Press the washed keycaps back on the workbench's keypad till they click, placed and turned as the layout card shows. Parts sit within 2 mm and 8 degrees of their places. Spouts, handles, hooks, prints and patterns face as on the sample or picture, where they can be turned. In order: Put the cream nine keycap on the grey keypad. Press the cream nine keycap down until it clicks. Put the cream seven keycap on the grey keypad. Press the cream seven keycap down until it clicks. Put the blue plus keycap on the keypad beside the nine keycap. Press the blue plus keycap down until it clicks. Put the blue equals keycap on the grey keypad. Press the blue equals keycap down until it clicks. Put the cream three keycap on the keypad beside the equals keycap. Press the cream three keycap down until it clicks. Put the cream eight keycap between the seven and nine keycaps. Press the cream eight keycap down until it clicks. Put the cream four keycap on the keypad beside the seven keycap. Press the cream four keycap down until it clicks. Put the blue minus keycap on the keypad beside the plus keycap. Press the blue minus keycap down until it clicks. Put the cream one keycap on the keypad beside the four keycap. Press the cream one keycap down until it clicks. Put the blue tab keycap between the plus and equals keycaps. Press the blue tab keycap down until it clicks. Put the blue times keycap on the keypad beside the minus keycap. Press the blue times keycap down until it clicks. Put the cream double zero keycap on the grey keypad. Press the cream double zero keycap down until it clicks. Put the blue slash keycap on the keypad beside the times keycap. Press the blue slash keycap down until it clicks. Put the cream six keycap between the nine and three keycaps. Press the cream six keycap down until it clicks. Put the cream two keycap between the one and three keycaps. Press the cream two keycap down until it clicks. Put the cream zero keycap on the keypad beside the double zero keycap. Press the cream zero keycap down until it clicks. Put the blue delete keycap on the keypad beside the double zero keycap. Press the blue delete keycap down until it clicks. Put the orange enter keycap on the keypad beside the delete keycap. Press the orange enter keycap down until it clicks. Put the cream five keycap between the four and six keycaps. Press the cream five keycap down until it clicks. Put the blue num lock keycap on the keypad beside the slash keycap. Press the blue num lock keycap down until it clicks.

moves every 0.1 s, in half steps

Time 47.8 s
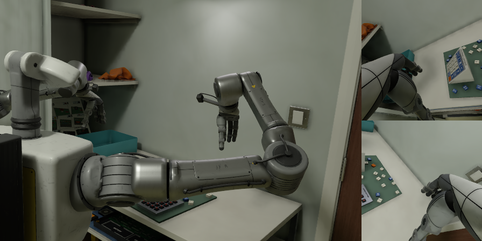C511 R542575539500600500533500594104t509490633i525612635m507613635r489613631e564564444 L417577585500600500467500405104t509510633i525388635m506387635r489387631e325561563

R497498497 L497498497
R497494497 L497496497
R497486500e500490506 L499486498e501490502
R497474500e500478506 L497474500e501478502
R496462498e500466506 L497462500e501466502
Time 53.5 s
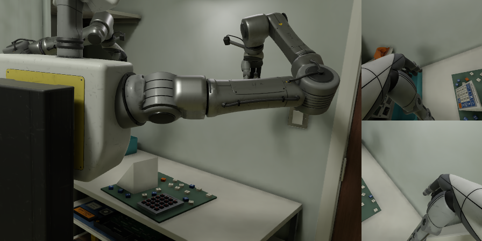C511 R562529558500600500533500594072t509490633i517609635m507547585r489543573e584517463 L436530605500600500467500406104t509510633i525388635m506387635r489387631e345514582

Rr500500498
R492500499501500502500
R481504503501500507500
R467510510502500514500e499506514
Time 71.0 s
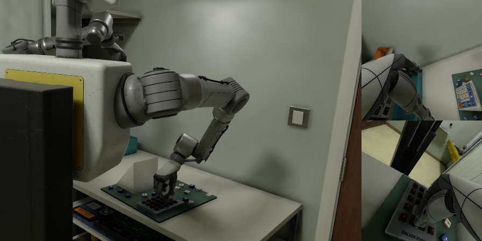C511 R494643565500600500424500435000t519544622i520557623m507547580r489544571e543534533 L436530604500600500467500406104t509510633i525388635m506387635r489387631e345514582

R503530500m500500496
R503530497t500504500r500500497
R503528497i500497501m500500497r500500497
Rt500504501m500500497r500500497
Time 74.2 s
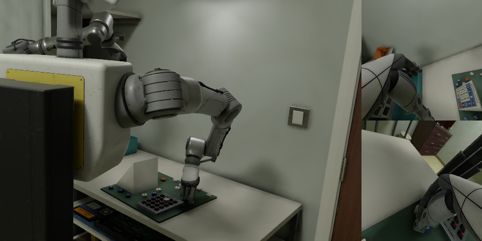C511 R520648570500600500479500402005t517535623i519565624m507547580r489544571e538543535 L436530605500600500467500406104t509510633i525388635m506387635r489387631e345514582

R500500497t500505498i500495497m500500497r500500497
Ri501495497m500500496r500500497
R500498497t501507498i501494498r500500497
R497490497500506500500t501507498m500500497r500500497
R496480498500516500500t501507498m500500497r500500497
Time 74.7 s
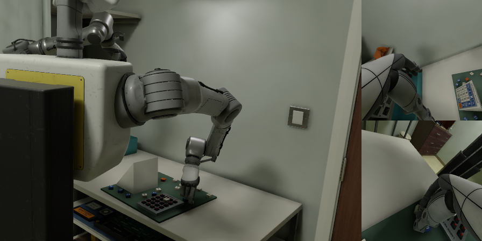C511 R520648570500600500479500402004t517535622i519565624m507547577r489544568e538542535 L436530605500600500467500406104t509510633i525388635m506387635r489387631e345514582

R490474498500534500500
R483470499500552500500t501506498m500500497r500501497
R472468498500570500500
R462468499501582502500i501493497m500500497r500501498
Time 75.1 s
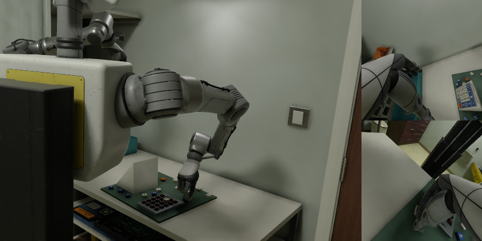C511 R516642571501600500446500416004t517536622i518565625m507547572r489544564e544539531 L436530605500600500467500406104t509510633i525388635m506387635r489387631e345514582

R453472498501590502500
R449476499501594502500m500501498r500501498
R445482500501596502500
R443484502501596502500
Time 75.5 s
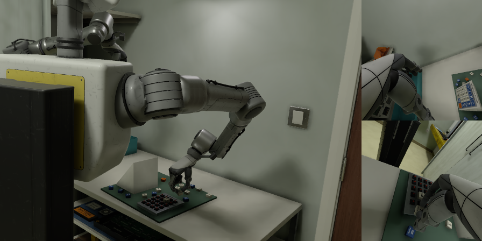C511 R506638571501600500407501464005t517536622i518565625m507548570r489546562e556535522 L436530605500600500467500406104t509510633i525388635m506387635r489387631e345514582

R442488503501598502500
R442492503501596502500
R442498500503594503500
R445500500503590503500
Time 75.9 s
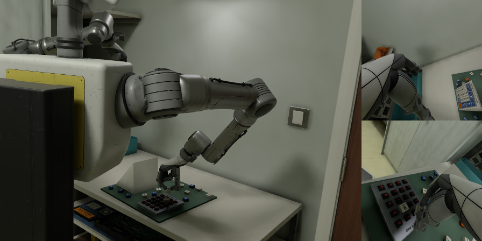C511 R495637572501600499405501530005t517536622i518565625m507548570r489546561e561531517 L436530605500600500467500406104t509510633i525388635m506387635r489387631e345514582

R452506499501578502500
R463508500503564500500
R475512498503544500500
R485514497503528500500
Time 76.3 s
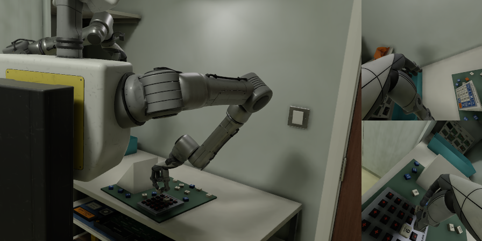C511 R487639573500600500428500570005t517536622i518565625m507548570r489546561e558528521 L436530605500600500467500406104t509510633i525388635m506387635r489387631e345514582

R492510497500514500500
hold
hold
hold
hold
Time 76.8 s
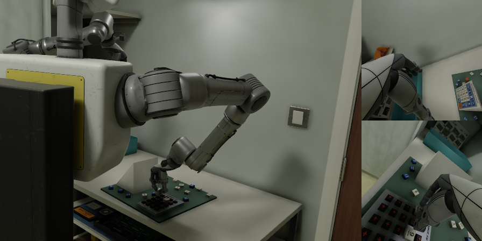C511 R486640573500600499433500574005t517536622i518565625m507548570r489546561e557529522 L436530605500600500467500406104t509510633i525388635m506387635r489387631e345514582

hold
R499500498
hold
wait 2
R500502500502510499500
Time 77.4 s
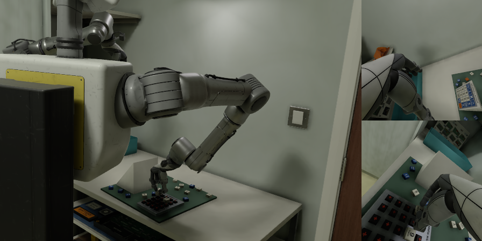C511 R486640573500600499433500574005t517536622i518565625m507548570r489546561e557529522 L436530605500600500467500406104t509510633i525388635m506387635r489387631e345514582

R498506501502518499500
R497510500500516500500
R499512498
R500510500
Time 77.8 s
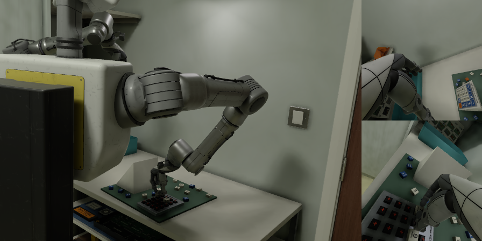C511 R486642573500600500440500580005t517536622i518565625m507548570r489546561e556531523 L436530605500600500467500405104t509510633i525388635m506387635r489387631e345514582

R500506500t500504499i501495497
Rt500502500i500498499
R500500497t500500499i500501500
Rt500499500
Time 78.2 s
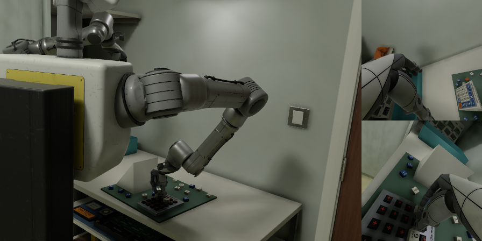C511 R486643573500600500440500580005t517535623i518565624m507548570r489546561e555532523 L436530605500600500467500406104t509510633i525388635m506387635r489387631e345514582

Ri500502501
Rt500498500i500502500
Rt499497500i499505500m500499504r500499504
Ri500503499m500500506r500499506
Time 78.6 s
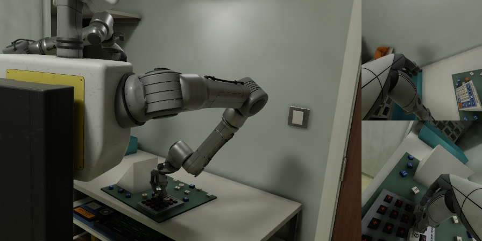C511 R486643573500600500440500580007t517534622i518567624m507548570r489546561e556532523 L436530605500600500467500406104t509510633i525388635m506387635r489387631e345514582

Rt500499500m500500507r500498507
Rm499500506r500499505
Rr500499504
hold
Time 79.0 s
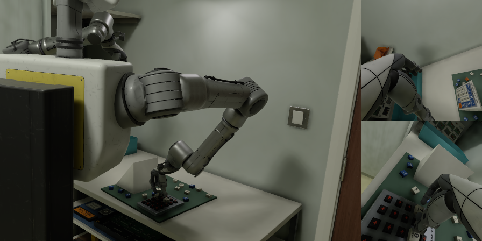C511 R486644573500600500440500580010t517532623i518569624m506547579r489543570e556532523 L436530605500600500467500406104t509510633i525388635m506387635r489387631e345514582

R499496498m500500501
R499492498
R500488497t501502500i500498500m500500501
R503488497t501506500i500495500
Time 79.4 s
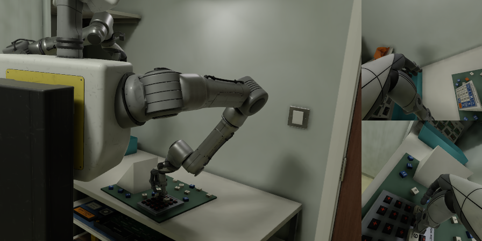C511 R486643573500600500440500580010t517532622i518570624m506547579r489543571e556531523 L436530605500600500467500406104t509510633i525388635m506387635r489387631e345514582

R504492499
R503498500t501505500i500495500
Rt501506500i501495500
R499502498i501495500
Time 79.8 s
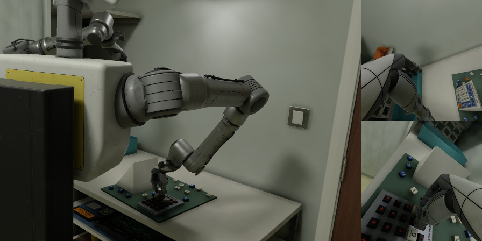C511 R487642573500600500440500580001t518538623i519565624m506547580r489543571e556530523 L436530605500600500467500406104t509510633i525388635m506387635r489387631e345514582

R499502498t501505500i501494500
R500508497t501505500i500495500
R500514497i500495500
R500518497t500504498i500497498m500500499
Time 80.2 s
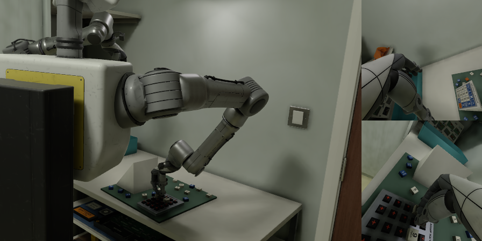C511 R486643574500600500440500580000t519544623i520558624m506547580r489543571e556532523 L436530605500600500467500406104t509510633i525388635m506387635r489387631e345514582

R502524496t501506498i501495498m500500497r500500497
R502528496m500500496
R505528496r500500497
R505528496m500500497r500500497
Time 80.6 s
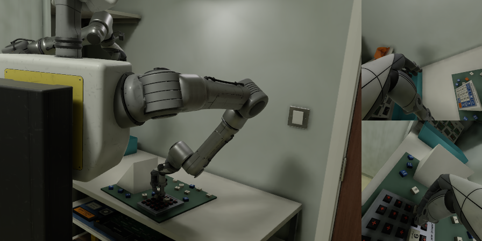C511 R486644574500600500440500580000t519545621i520557622m507547576r489543568e556533522 L436530604500600500467500406104t509510633i525388635m506387635r489387631e345514583

Rm500500497r500500497
hold
Rt500505500m500500497r500501497
R505524496t500505500
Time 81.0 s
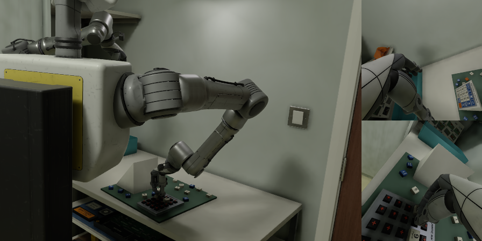C511 R486644574500600500440500580000t519545621i520556621m507547573r489543565e556533522 L436530604500600500467500406104t509510633i525388635m506387635r489387631e345514583

R505508496t499500501i499501501m501500500r500500501
R505490496t498491501i498509502m500501504r500499505
R502480499500506500500t498485501i498515502m500500505r500499506
R498474504502514499500r500500506
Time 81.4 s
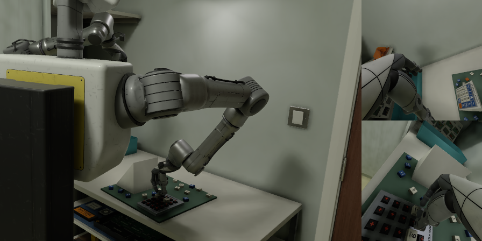C511 R486642574500600499442500581007t517535622i518568623m507547576r489543569e556531522 L436531605500600500467500405104t509510633i525388635m506387635r489387631e345514583

R491474513502528499500m500500502e476472524 Le501502502
R484476530502542499500m500500504e460476537
R478492545500558500500t500499500e447498546
R478512551500566500500e447532540
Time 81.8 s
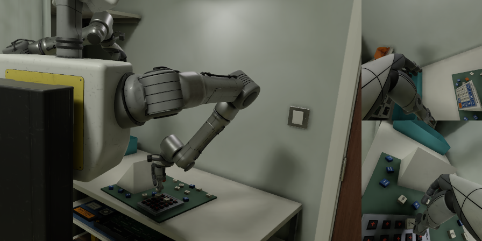C511 R483639581499600499471500596013t516530622i518572624m507547580r489543572e550527528 L436530605500600500467500405104t509510633i525388635m506387635r489387631e345514583

R483528541502564499500
R490536525502554499500
R495534510502540499500
R497526503502526499500
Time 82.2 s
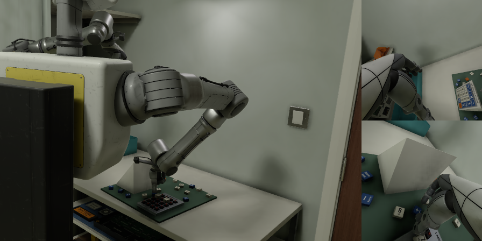C511 R482645586499600499503501600013t516530622i518572624m507547580r489543572e542536533 L436530605500600500467500406104t509510633i525388635m506387635r489387631e345514583

R499514498
hold
hold
hold
R500506500
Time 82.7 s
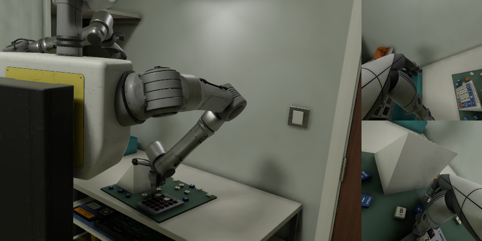C511 R481647586500600500508500600013t516530622i518572624m507547580r489543572e541539534 L436530605500600500467500406104t509510633i525388635m506387635r489387631e345514583

R500510500500498500500t500503500i500497499m500500499r500500499
R500508500t500501500i500498500m499500500r500500499
R500502497500498500500t500504500i500496500r500500499
R500500497t500504500i500496500r500500501
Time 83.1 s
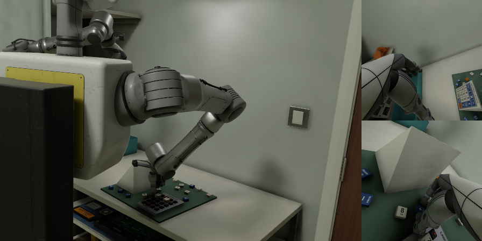C511 R481649587500600500507500600010t517532622i518570624m506547580r489543571e541540534 L436530605500600500467500405104t509510633i525388635m506387635r489387631e345514583

Rt501504500i501495500r500500501
Rt501504500i501495500m501500500
Rt500500501i500499500
Rt500503499i500497498m500500499r500500499
R500498497500498500500t500505498i500496497m500500497r500500497
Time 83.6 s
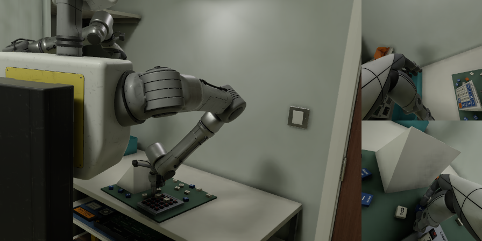C511 R481649587500600500507500600006t517535623i519566624m507547580r489543572e541540533 L436530605500600500467500406104t509510633i525388635m506387635r489387631e345514583

R502490499500490500500m500500496
R502482499500480500500t500505499i500496499r500500497
R506476498500464500500m500500497r500500497e519472491
R507472496500448500500i501496499m500500497r500500497e528464486
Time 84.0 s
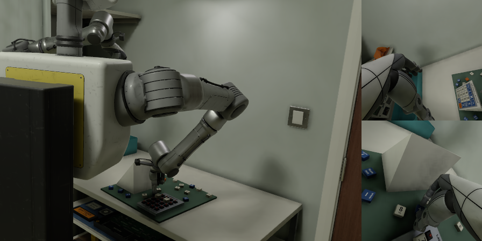C511 R482646587500600500493500600004t517536622i518566624m507547576r489543568e543537532 L436530605500600500467500406104t509510633i525388635m506387635r489387631e345514583

R511470498501432502500i501495498m500500497r500500497e534466478
R516470494501418502500t500505498m500500497r500501497e539472474
R522466494500408500500
R526472488498404501500t500505498m500501498r500501498
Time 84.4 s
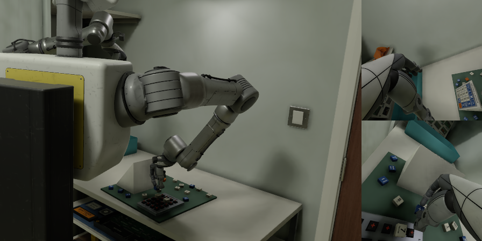C511 R484641586501600501442500582004t517536622i519566624m507547572r489544564e550530528 L436531605500600500467500406104t509510633i525388635m506387635r489387631e345515583

R529466491498402501500
R531476484498402501500m500501498r500501498
R531478481498402501500
R530480479498404501500
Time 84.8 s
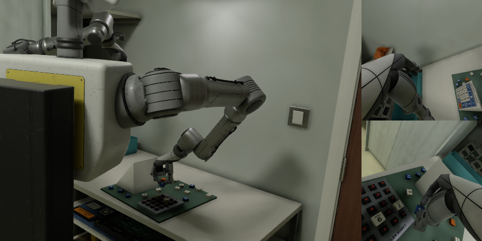C511 R490635583500600501404500527005t517536622i519566624m507548570r489545562e554531524 L436530605500600500467500405104t509510633i525388635m506387635r489387631e345514583

R527482476497404500500
R525486473497404500500
R525488471497402500500
R522490468499402498500
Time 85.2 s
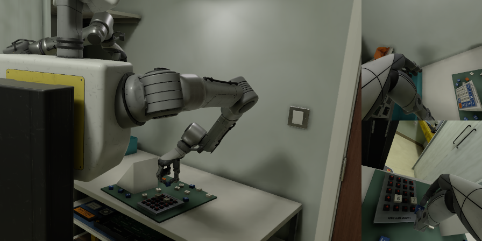C511 R495633579500600501405500469005t517536622i519566624m507548569r489546561e548532530 L436530605500600500467500405104t509510633i525388635m506387635r489387631e345514583

R517494464499402498500e439494542
R514498461499402498500
R511500461499402498500
R509504461499402498500
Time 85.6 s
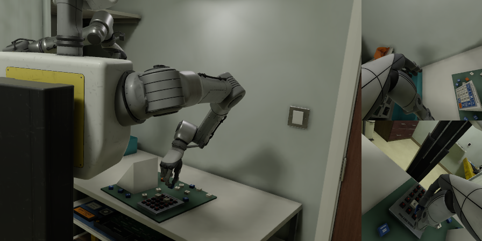C511 R499632572499600501446500416005t517536622i519566624m507548569r489546561e538530536 L436530605500600500467500406104t509510633i525388635m506387635r489387631e345514583

R504506459497402497500
R503510461497402497500
R500514463499406498500
R497516466499410498500e459494517
